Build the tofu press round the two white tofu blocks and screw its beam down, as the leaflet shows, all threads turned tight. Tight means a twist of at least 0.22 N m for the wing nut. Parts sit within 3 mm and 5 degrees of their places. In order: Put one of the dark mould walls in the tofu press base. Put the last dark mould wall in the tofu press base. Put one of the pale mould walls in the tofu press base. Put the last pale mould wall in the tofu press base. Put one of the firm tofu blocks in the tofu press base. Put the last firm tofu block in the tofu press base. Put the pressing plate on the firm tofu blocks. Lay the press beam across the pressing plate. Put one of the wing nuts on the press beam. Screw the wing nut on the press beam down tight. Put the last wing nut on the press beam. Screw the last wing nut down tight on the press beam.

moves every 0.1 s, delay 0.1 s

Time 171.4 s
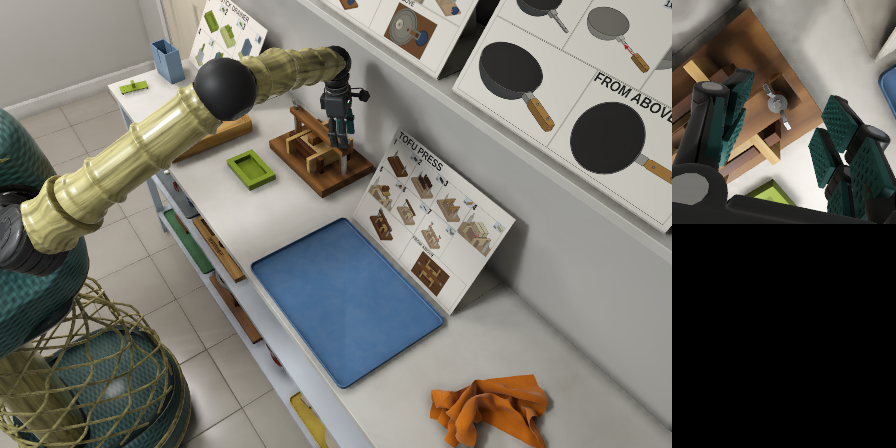C547 R504753570506600497474499403058e448648473

R500501501501464504500
R499500500500456501500
R499500500500458500500
R500507501501474500500
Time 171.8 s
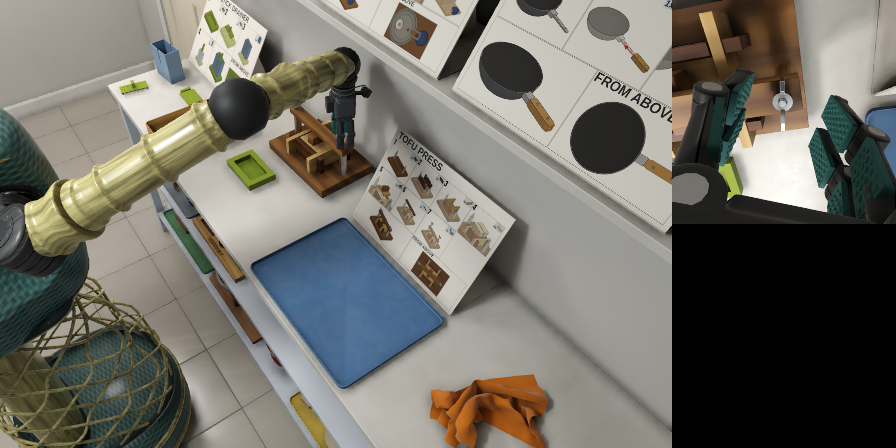C547 R505754570499600499527499404058e454657469

R499512501500491500500
R499510501
R499503501500500500500
hold
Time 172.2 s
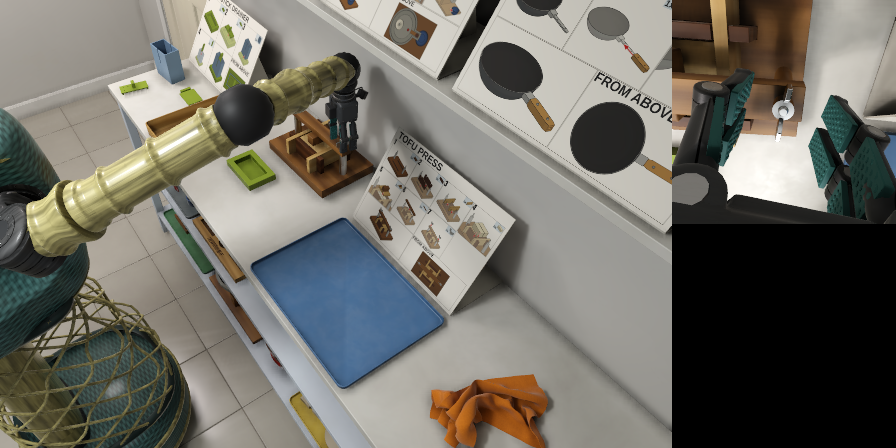C547 R505758571499600499541499409058e456660468

hold
hold
hold
R499500500500500500460
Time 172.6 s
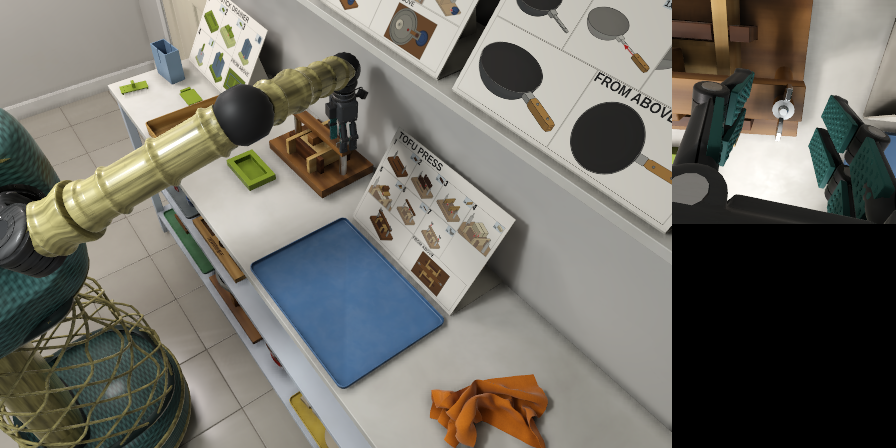C547 R505757571499600499541500409058e456660468

R499500500500500500460
R500500500500500500460
R500500501500500500460
R499499501500500500480
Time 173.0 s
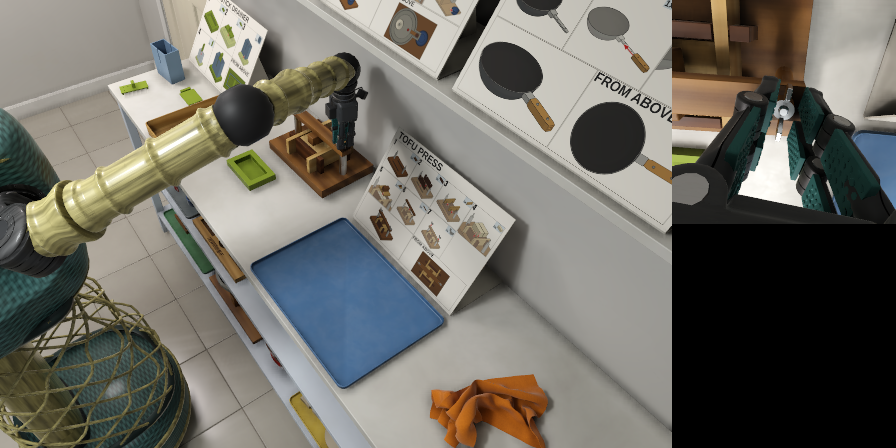C547 R505758571499600499541500409011e456660468

R499499500e501502497
hold
hold
R499499500500510500500
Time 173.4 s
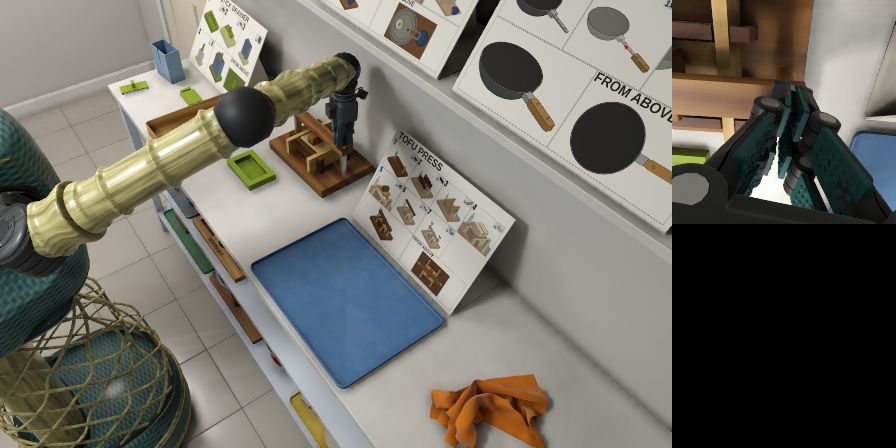C547 R505758571499600499541500409003e457661468

R499499500500529500500
R499499500500541500500
R499499500499545500500
R499499500499545500500e491489510
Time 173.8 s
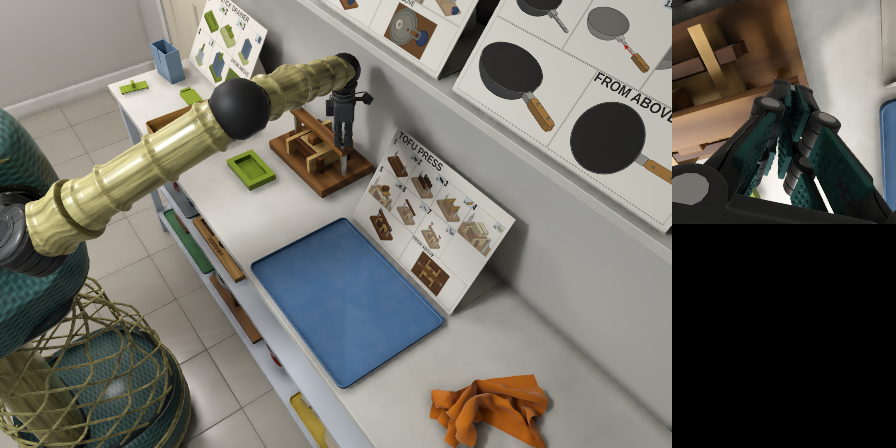C547 R505758571499600500497500400003e454657470

R499499500499545500500
R499499500500545500500
R499499500499546500500
R499499500499536500500
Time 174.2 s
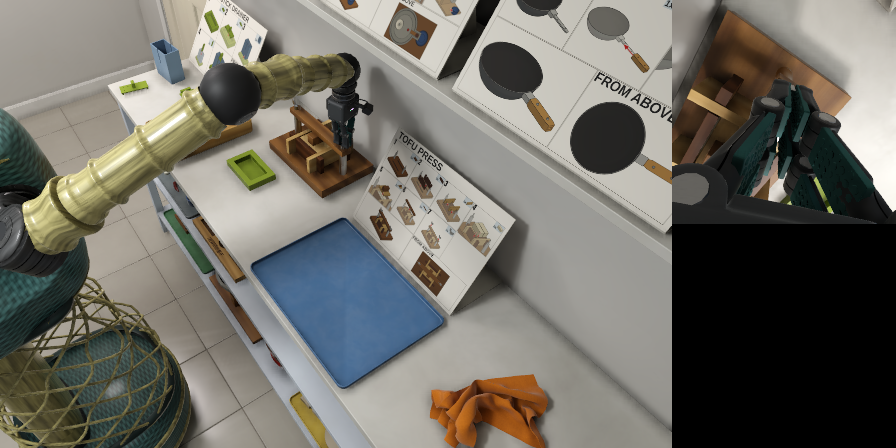C547 R505758571499600500435499424003e450652475

R499499500499518500500
hold
hold
R499499500500502499520
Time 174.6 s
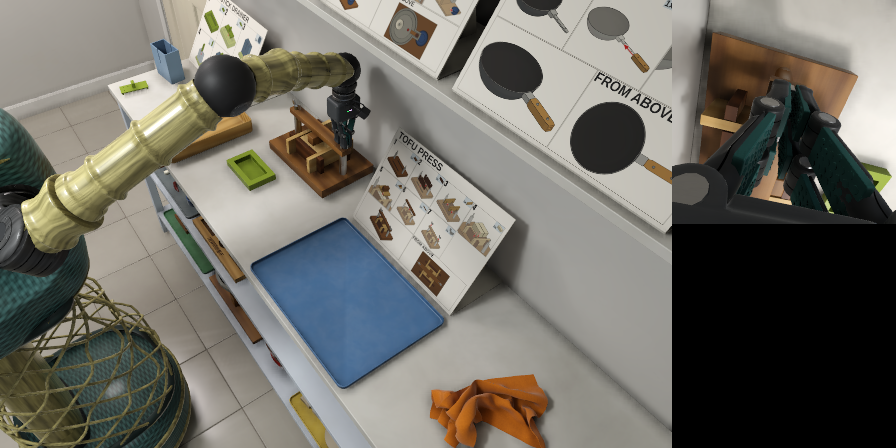C547 R505758571499600499420499441003e447650478

hold
hold
R500499500
hold
